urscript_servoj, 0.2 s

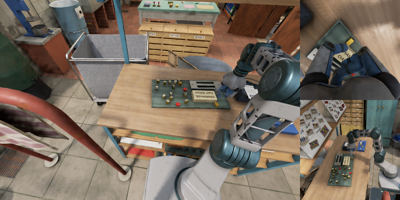R joints 38 -25 7 107 0 66 -114, 527 -175 110, 0 0 -100, -20 98 0, 21, tips 0 -20 158, -18 0 123, 0 20 158, 22 0 95. Torso joints 546. Base. Camera 14 174 651, 60 9 -79, 15 -99 0
servoj([0.6611, -0.4449, 0.1233, 1.8621, -0.0024, 1.1603, -1.9896])
rq_move(221)
set_thumb([0.000, -0.020, 0.158])
set_index([-0.018, 0.000, 0.123])
set_middle([0.000, 0.020, 0.158])
set_ring([0.022, 0.000, 0.095])
set_torso([0.546])
set_base([0.000, 0.000, 0.0000])

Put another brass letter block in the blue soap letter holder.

servoj([0.6622, -0.4464, 0.1316, 1.8754, -0.0023, 1.1389, -1.9892])
set_index([-0.025, 0.000, 0.110])
set_ring([0.023, 0.000, 0.098])
set_base([0.000, 0.000, -0.0002])
